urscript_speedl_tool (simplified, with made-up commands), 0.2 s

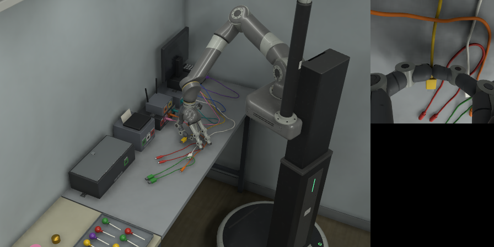R 27 1498 1904, -4 99 -15, 76 -7 -65, 0, tips 0 -13 158, 30 114 166, 0 9 160, -30 110 168. Base. Camera 1523, 1 60 80, 100 -1 0

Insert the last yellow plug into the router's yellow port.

speedl(in_tool([0.000, 0.001, -0.002, 0.00, 0.00, 0.00]), a=5)
rq_move(255)
set_thumb([0.000, 0.000, 0.000])
set_index([0.000, -0.006, 0.002])
set_middle([0.000, 0.000, 0.000])
set_ring([0.000, 0.000, 0.000])
set_base([0.000, 0.000, 0.00])
